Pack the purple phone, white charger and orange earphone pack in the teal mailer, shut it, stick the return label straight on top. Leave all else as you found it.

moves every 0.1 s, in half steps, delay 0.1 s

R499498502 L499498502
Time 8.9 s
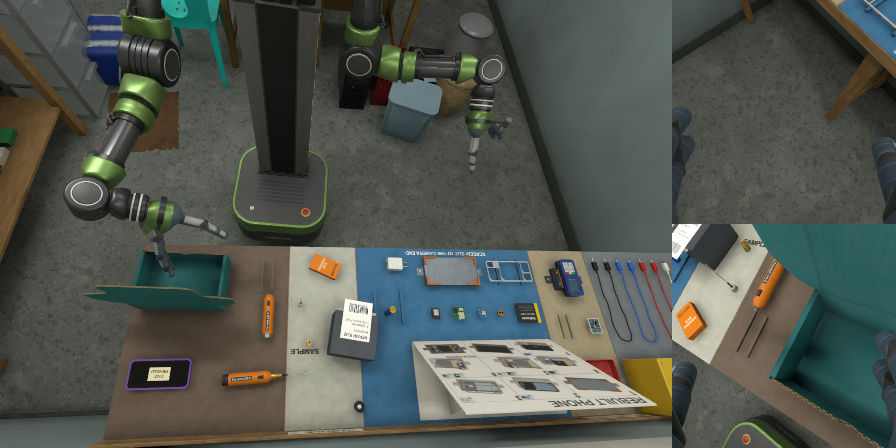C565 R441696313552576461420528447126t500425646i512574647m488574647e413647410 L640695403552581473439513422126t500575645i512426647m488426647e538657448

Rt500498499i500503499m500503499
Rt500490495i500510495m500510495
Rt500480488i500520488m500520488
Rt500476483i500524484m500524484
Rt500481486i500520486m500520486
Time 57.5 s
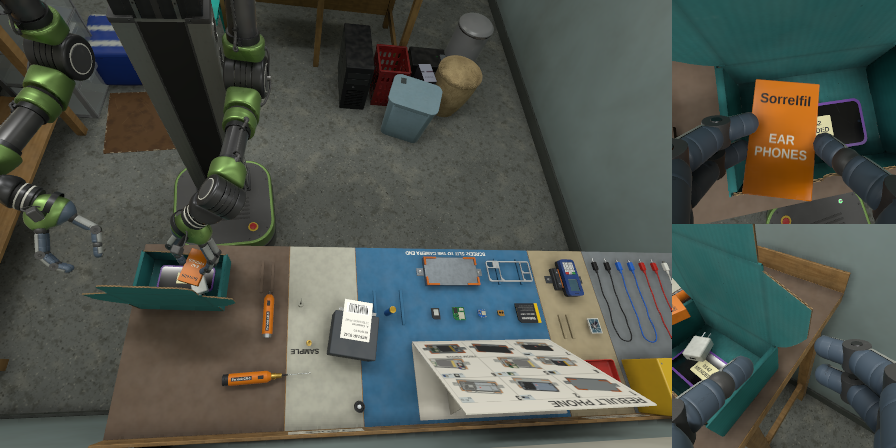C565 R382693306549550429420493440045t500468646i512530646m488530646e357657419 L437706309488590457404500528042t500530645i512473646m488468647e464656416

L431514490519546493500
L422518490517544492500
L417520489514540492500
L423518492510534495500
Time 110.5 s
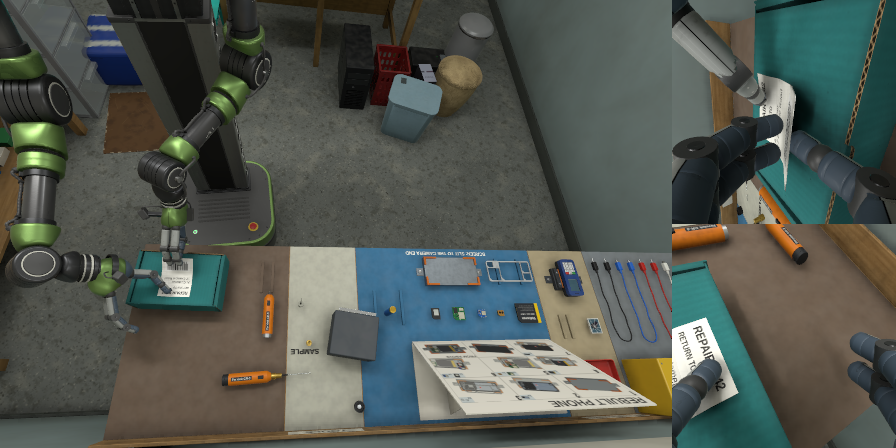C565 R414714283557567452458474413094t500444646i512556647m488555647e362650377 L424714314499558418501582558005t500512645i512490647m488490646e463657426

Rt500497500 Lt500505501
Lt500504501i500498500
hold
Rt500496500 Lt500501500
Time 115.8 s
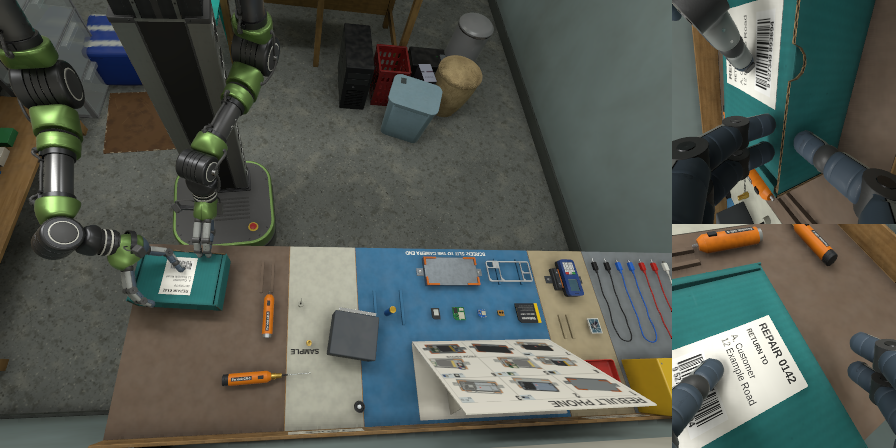C565 R420715298557566451457473414091t500447646i512556647m488555647e361655392 L440721323499557418501582557013t500516645i512485647m488486647e468657438

Rt500487498
R503508514t500489498
Rt500489498
hold
Rt500488498
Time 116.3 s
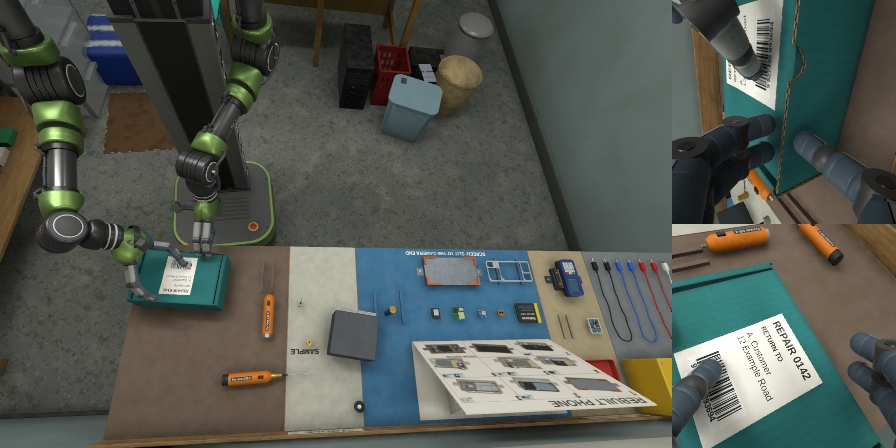C565 R421715301557566451457473414094t500444646i512556647m488555647e361655395 L439721323499558418501582558013t500516645i512485647m488486647e468657438

R501504510 L501496503t500504500i500496500m500495500
R496484510499504502500 L502486515t500514500i500487500m500487500
R488462509502510501500 L507472530t500525500i500480500m500479500
R474446508504522498500t500493498 L526454542504500500500i500480500m500480500
R459440505507534493500t500506501 L545438546507500500500t500512500
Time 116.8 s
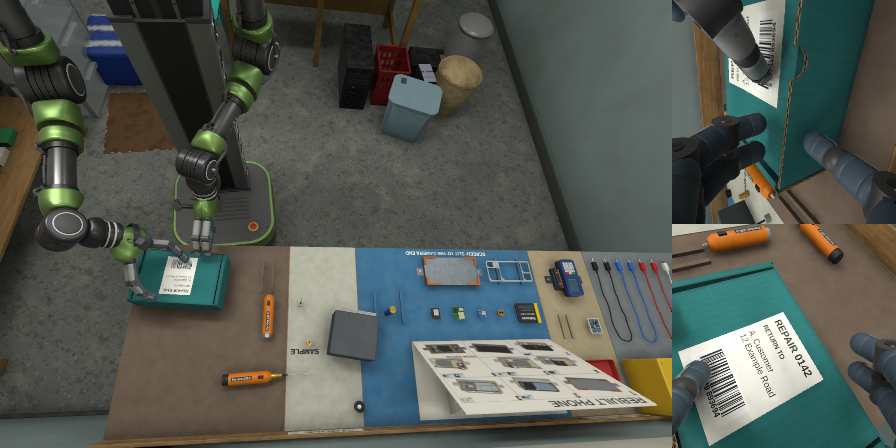C565 R420713302556567451456473414104t500435644i512556647m488555647e360656397 L440720324498557418501582557035t500528646i512475647m488476647e469657440

R446448507509542489500t500509502 L564426541512500500500t500503500
R441454504510548487500t500509502 L576422537513500498500
R437458504510550487500 L577426531513500498500
R439460505510550487500 L570432527513500498500
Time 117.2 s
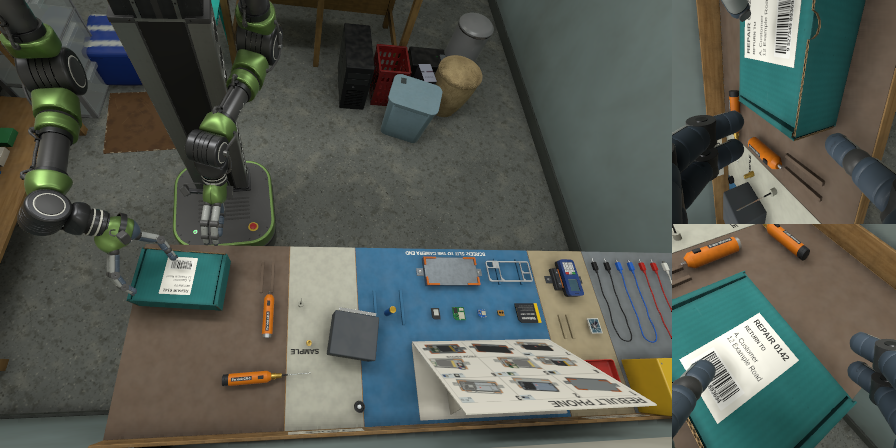C565 R413705303548567443439479424097t500441645i512556647m488555647e358657405 L448709331498562421501579562060t500539646i512462647m488463647e469656448

R440462503510548487500 L557446521510498499500
R446464504509544489500 L542460516507498500500
R454470502508536491500 L526476511
R466478505504528493500
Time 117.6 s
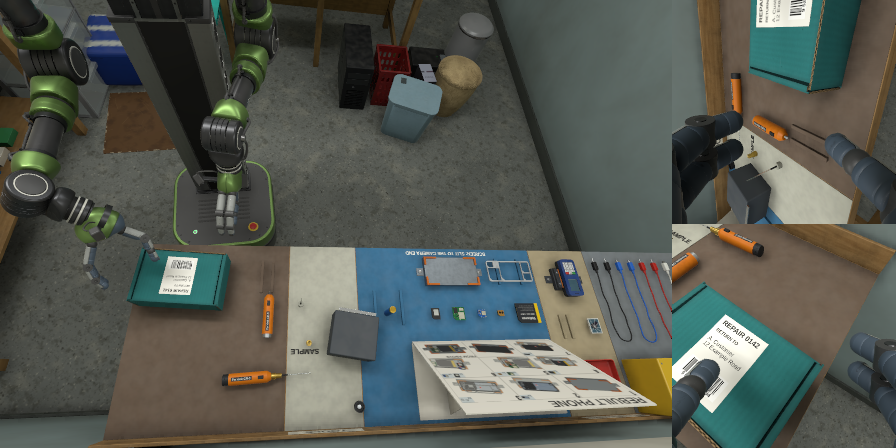C565 R404700303538568437422487439095t500443646i512556647m488555647e356657413 L457701334498566425501575566060t500539646i512462647m488462647e467655450

R478486501503518495500
hold
hold
hold
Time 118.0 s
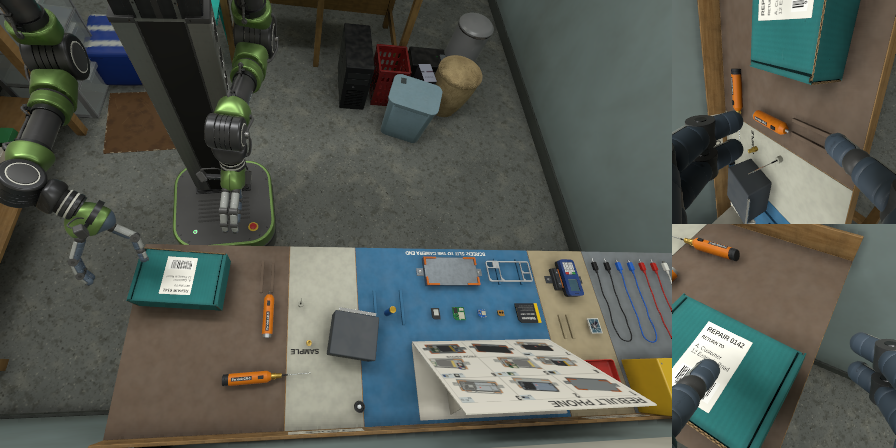C565 R399696303531568434413492451095t500443646i512556647m488555647e356657417 L460699335499567426501574567060t500539646i512462647m488462647e467655450

R501498503
hold
hold
hold
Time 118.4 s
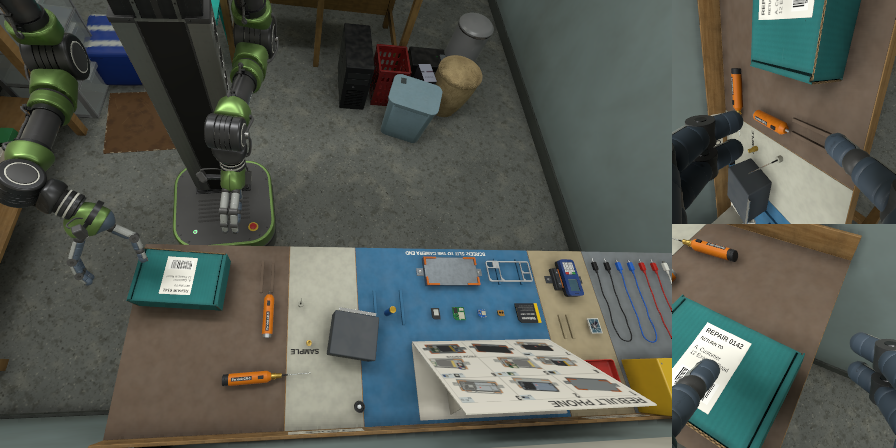C565 R398696303531568434413492452095t500443646i512556647m488555647e355657417 L460699335499567426501574567060t500539646i512462647m488462647e467655450

hold
hold
hold
hold
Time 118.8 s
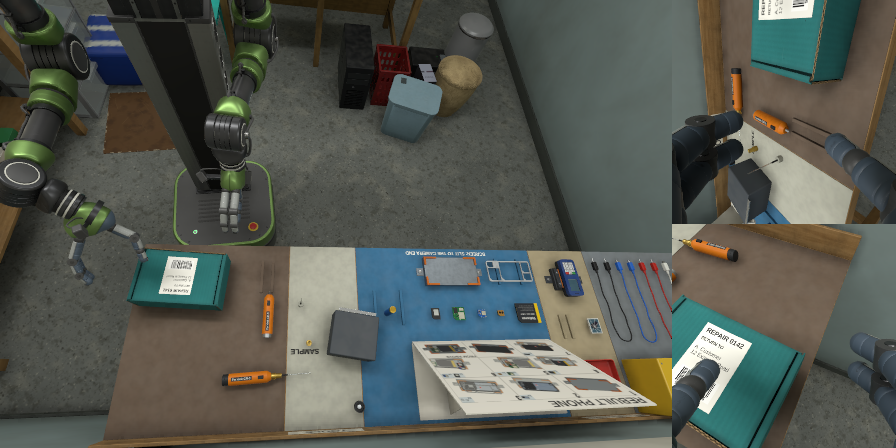C565 R399696303531568434413492452095t500443646i512556647m488555647e355657417 L460699335499567426501574567060t500539646i512462647m488462647e467655450

done
